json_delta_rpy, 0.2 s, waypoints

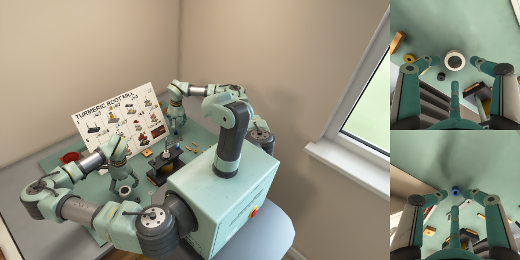R 571 -319 67, 0 0 -100, -100 -9 0, 34, tips 0 -25 146, 22 12 146, -22 12 146. L 430 101 69, 0 0 -100, 98 -21 0, 66, tips 0 41 146, 36 -20 147, -36 -21 146. Base. Camera -207 390 986, 50 -56 -67, -70 -71 6

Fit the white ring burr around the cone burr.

{"right": {"position": {"x": -0.2, "y": 0.1, "z": 0.1}, "thumb": {"thumb_x": 0.0, "thumb_y": 0.6, "thumb_z": 0.3}, "index": {"index_x": -0.2, "index_y": 0.0, "index_z": 0.5}, "middle": {"middle_x": 0.0, "middle_y": -0.1, "middle_z": 0.1}}, "left": {"position": {"x": -0.4, "y": -0.1, "z": -20.2}, "rotation": {"roll": 0.5, "pitch": 0.4, "yaw": 0.0}, "grip": 0.47, "thumb": {"thumb_x": 0.0, "thumb_y": 0.1, "thumb_z": 0.0}, "index": {"index_x": -0.3, "index_y": 0.4, "index_z": -0.1}, "middle": {"middle_x": -0.4, "middle_y": -0.3, "middle_z": 0.5}}}
